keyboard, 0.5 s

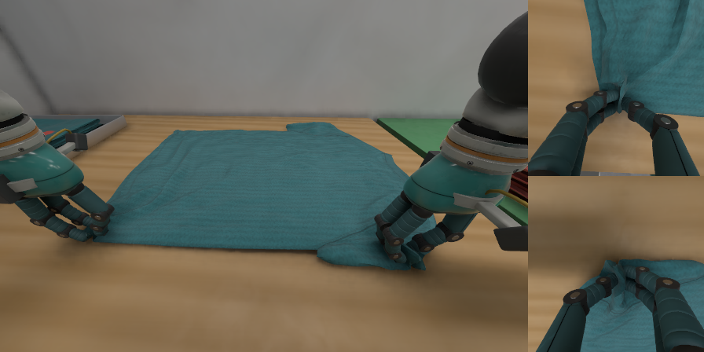R 209 240 162, 0 100 1, -100 0 2, 3, tips 0 -4 146, 12 16 147, -12 16 147. L -281 241 199, 0 100 7, 100 1 -3, 2, tips 0 15 147, 12 -4 148, -12 -6 147. Base. Head -14 35. Camera 260, 0 57 82, 100 0 0

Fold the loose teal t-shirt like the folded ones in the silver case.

R> f1 x3 thumb 0 13 -11 index 0 -11 -6 middle 0 -11 -7 L> f1 s1 x2 thumb 0 -30 -19 index 0 22 -14 middle 0 23 -13
